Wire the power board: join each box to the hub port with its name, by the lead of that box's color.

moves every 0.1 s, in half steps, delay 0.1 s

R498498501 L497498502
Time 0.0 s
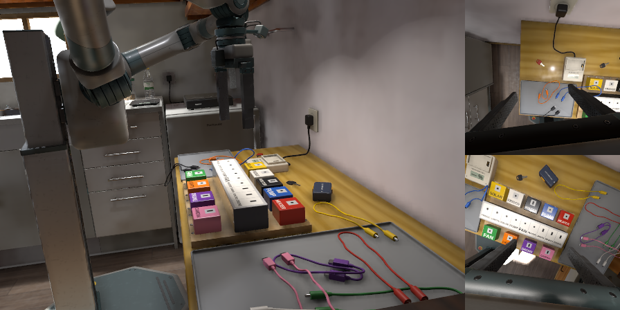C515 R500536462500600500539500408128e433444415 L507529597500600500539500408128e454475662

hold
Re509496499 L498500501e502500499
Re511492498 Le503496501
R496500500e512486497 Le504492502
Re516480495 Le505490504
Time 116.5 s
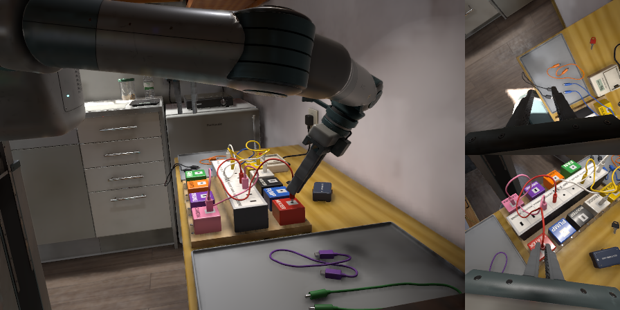C515 R530575447452585521557512581012e510497368 L456547586499600500598501481045e377480617

R499514498
R498514497
hold
hold
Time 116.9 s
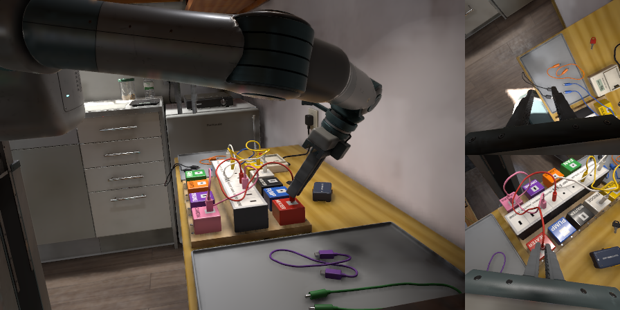C515 R530577448453585521557512581012e510498369 L456547586500600500598500481045e377480617

R498508497
hold
hold
R498510497
R498512497
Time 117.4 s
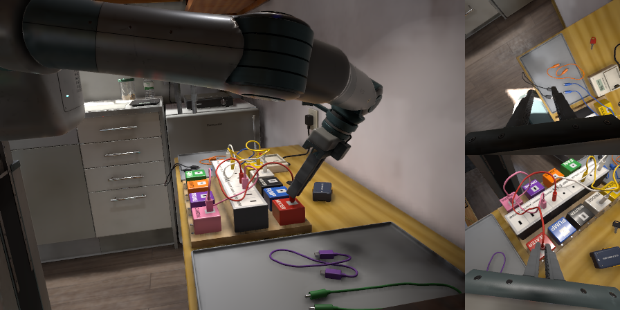C515 R530577448452585521557512581012e510499369 L456547586500600500598500481045e377480617

R498514497
R498516497
R498516497
R498516497
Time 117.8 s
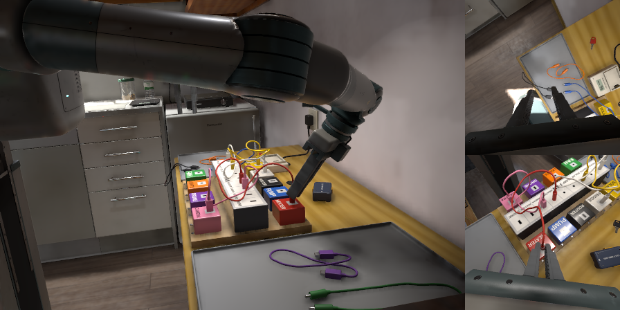C515 R530578448452585521557512581012e510499369 L456547586500600500598500481045e377480617

hold
hold
R498504497
R498498497
R498496497
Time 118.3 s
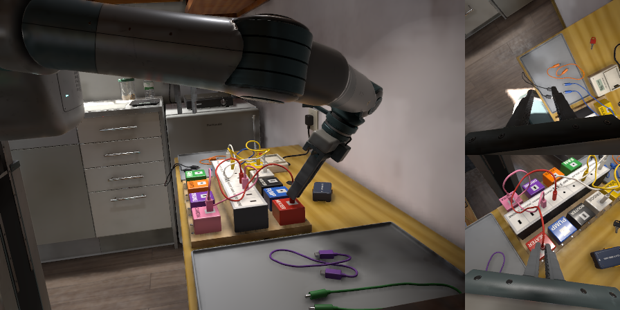C515 R530578448452585521557512581012e510499370 L456547586500600500598500481045e377480617

hold
hold
R498494497500500500513
hold
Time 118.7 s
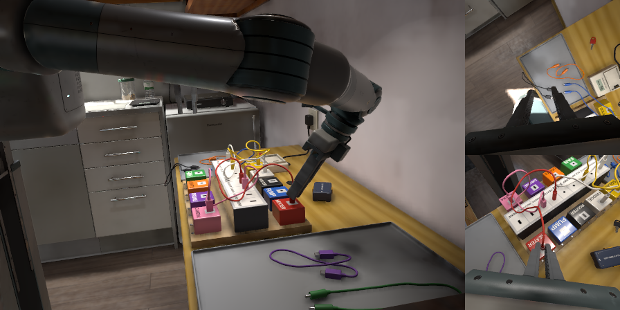C515 R530578448453586521557512581012e510499369 L456547586499600500598501481045e377480617

R498496497
hold
hold
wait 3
R512476493e503482505
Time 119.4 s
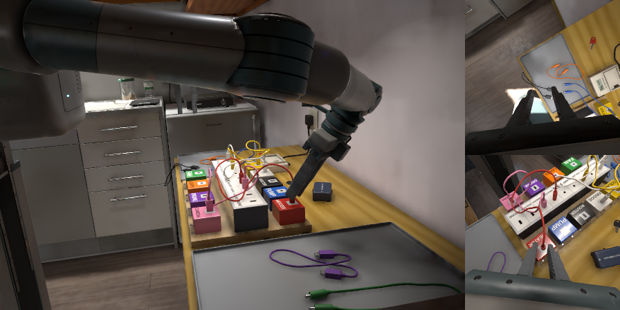C515 R530578448452585521557512581025e510499369 L456547586499600500598501481045e377480617

R525452487500502500500
R534420482492512502500
R531402482484526508500
R520394486475540513500e507434508
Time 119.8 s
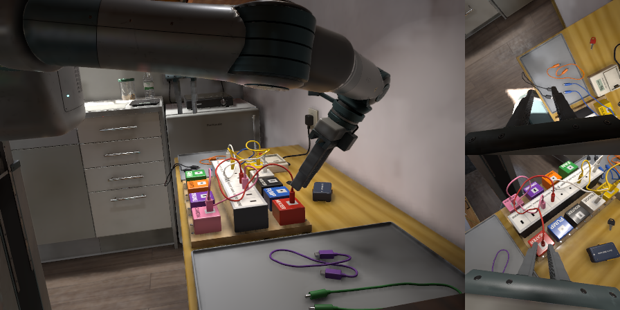C515 R534570446452586521560514579025e511495369 L456547586499600500598501481045e377480617

R510394489467548515500 Le504500500
R502408487464554517500
R500426481462556518500
R502452468462556518500e502462499
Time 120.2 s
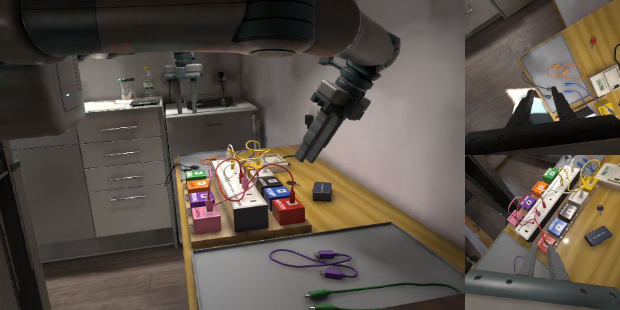C515 R536554444451585518576532557025e512485369 L456547586499600500598501481045e377480617

R504474456461556516500e500470496 Le505498501
R503496447461556516500e497478490
R503506442461556516500
R504512440461556516500
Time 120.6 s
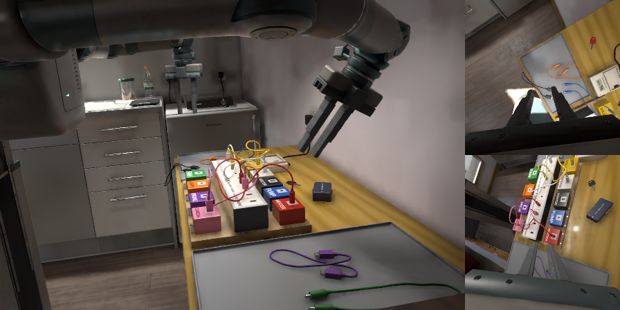C515 R537550438449584516585548522025e512479368 L456547586499600500598501481045e377480617

R505514439458556516500
R505514439457556514500
R505514439457554514500
R504514440459554513500
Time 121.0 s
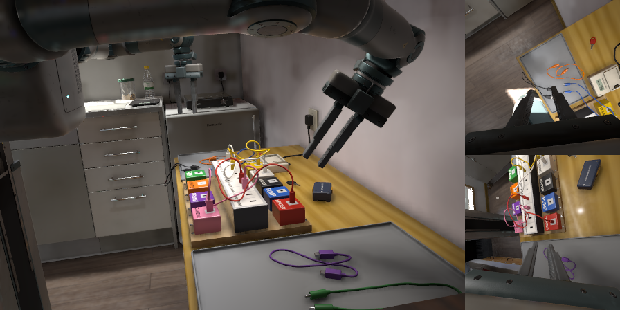C515 R538553428446583514581556483025e511478365 L456547586500600500598500481045e377481617

R505516439459554513500e500498496
R505516439458554511500e500496496 Le505494501
R504518440456554512503e501496502
R504526444456554512500
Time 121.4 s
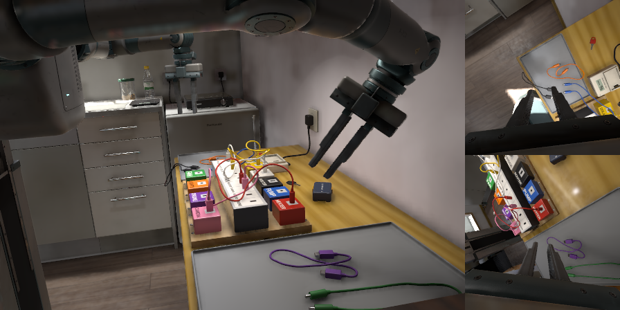C515 R539555419444582511567553447025e510477363 L456547586499600500598501481045e377480617

R502534450456554512503
R503546459455554511500
R501558467455554511505
R499570475454554509500
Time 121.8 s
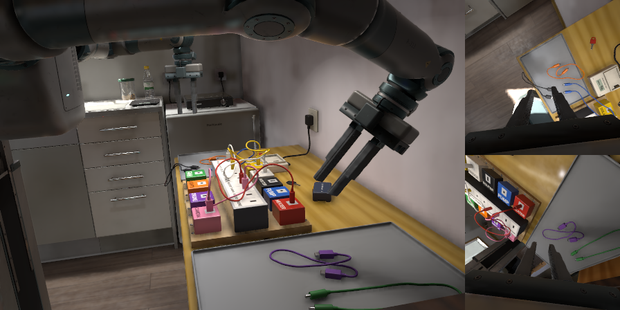C515 R540561411441580508543540419036e510479363 L456547586499600500598501481045e377480617

R499582482454552509507e507548540
R498594489454552509500e509554553
R499598494456550508503e508570556
R499590498460544507500
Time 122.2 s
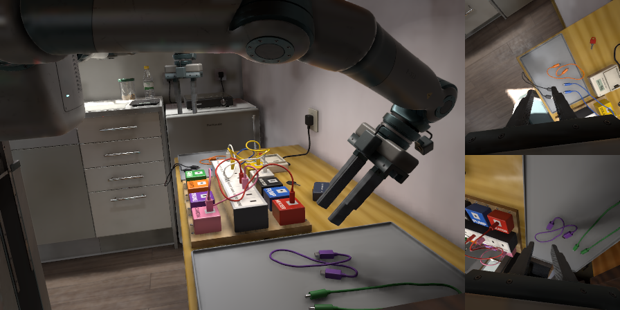C515 R540575409439579506514518403046e512485368 L456547586500600500598500481045e377480617

R498574497468536505500
R498548497478524502500
hold
hold
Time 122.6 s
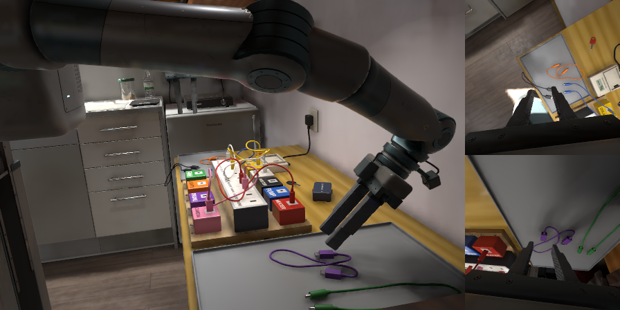C515 R540586409437578504494501400046e512495375 L456547586499600500598501481045e377480617

hold
hold
R497514499497500499479
R497528499496500500500
R497538499
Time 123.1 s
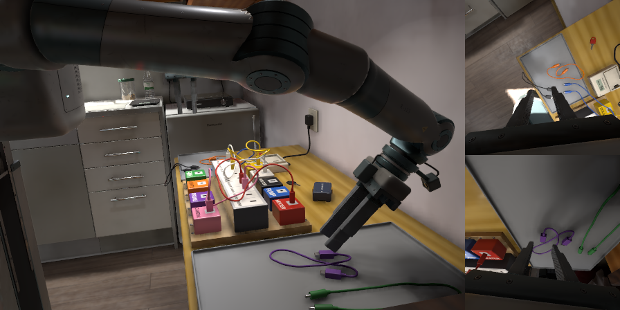C515 R540587409438578504493499400034e512496375 L456547586500600500598500481045e377480617

R497536499
R497526499
hold
R496504498
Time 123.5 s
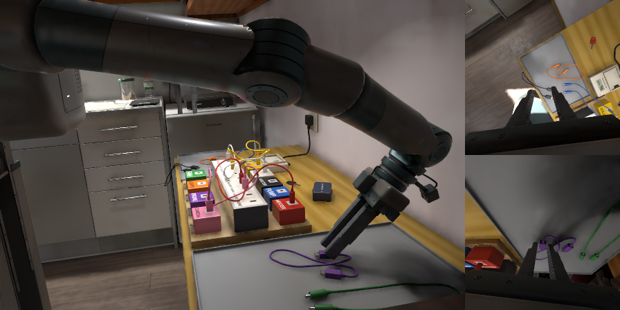C515 R540593409437578502493497400025e512501379 L456547586499600500598501481045e377480617

hold
R496498498500500500475
hold
hold
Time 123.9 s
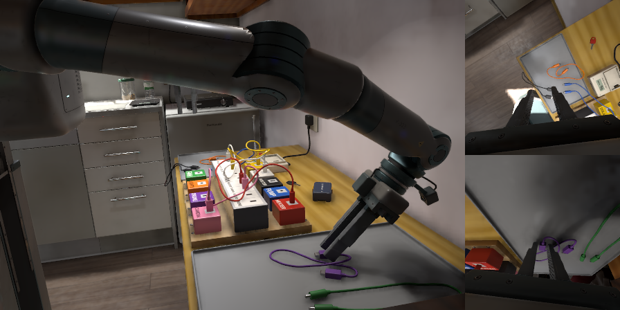C515 R540594409437578502493497400015e512502379 L456547586500600500598501481045e377480617

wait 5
R497498499
hold
hold
R497470499505496497500
R499440498513492495500e502446461
R499400498529482490500e500418426
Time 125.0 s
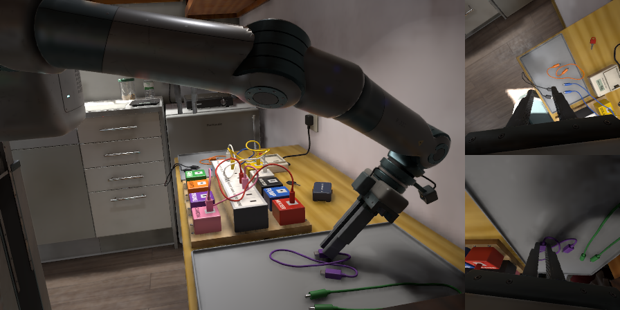C515 R540592409438578502494498400015e512501379 L456547586499600500598501481045e377480617

R497378499543474486500e488406402
R494370501553468483500e480410393
R488376507557464478500e475424392
R479392515556464476500e467440398
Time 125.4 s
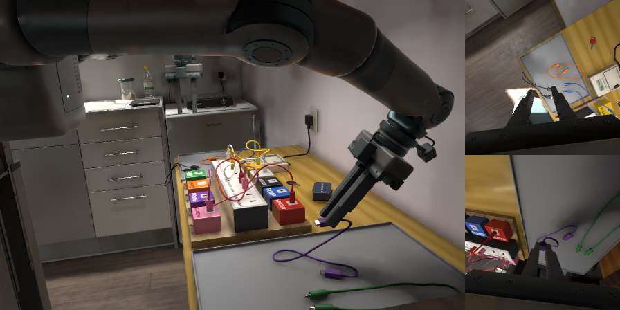C515 R540574409444582512509520403015e511486364 L456547586499600500598501481045e377481617

R470412525556462473500e464460405
R462434534554462473500e463478415
R455452541554462470500e461490419
R447466548551462469500
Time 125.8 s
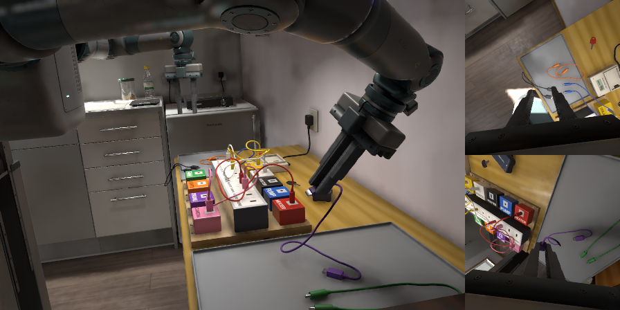C515 R535560414452584526534545417015e505477347 L456547586499600500598501481045e377480617

R445472552552462466500
R443474553549462466500
R443476553548464464500
R443476553547464462500
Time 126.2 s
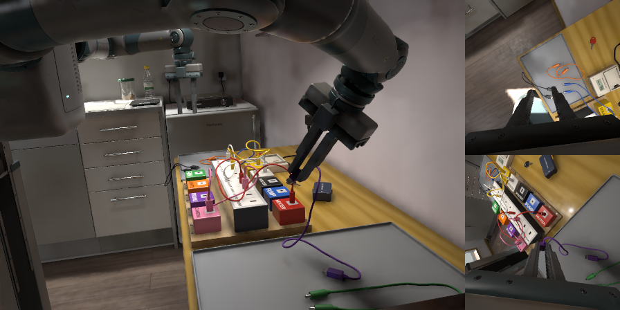C515 R527556422461583540559556442015e498478335 L456547586499600500598501481045e377481617

R441476554548464460500
R441476554546464456500e465520453
R441476554545464454500
R443476553542466454500
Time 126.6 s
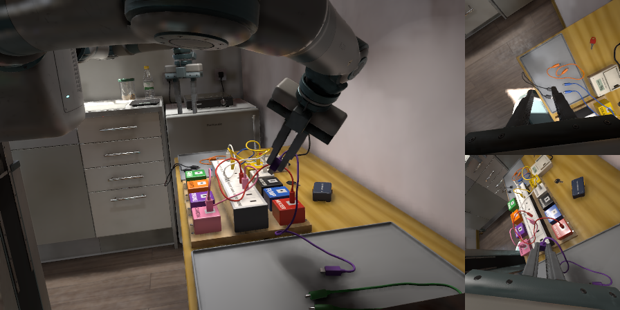C515 R518553431470579554581551470015e492482326 L456547586499600500598501481045e377481617

R444480550541466452500
R450500544541468452500
R459524536540468450500
R472564524537470450500e468566475
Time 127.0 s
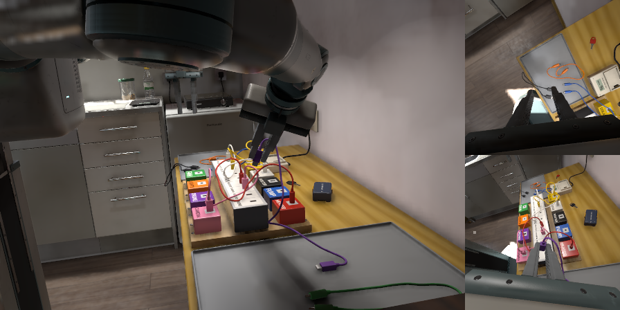C515 R509551439479572566595531497015e487486320 L456547586500600500598500481045e377481617

R485592514535472449500
R493602504526480459500
R496592500519486470500
R499562498
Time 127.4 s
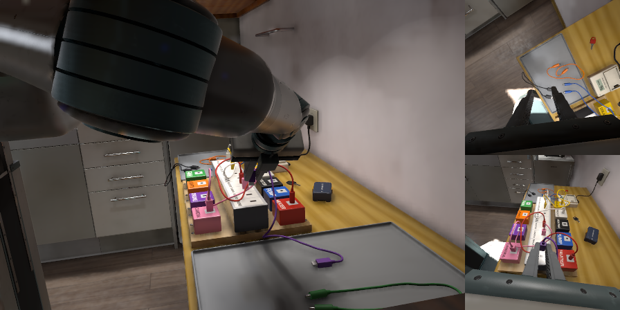C515 R507564441485563576599505515015e482497316 L456547586499600500598501481045e377480617

R499532498
hold
R497502499499500498500
hold
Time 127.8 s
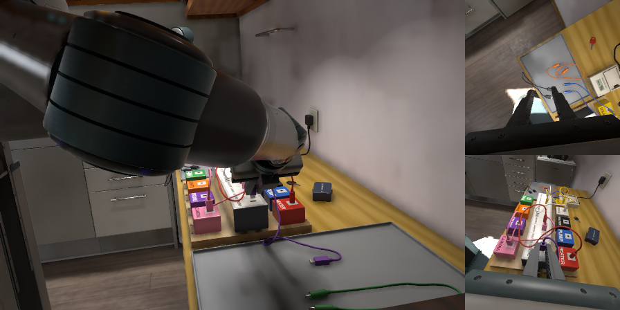C515 R507570441487562577599500517015e480503316 L456547586499600500598501481045e377480617

hold
R499498498
hold
hold
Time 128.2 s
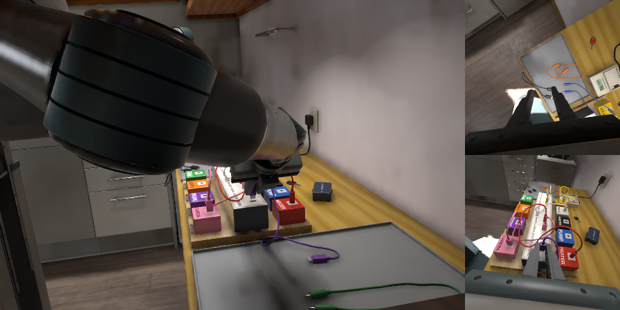C515 R507570441487562577599499517015e480503316 L456547586499600500598501481045e377480617

hold
hold
hold
hold
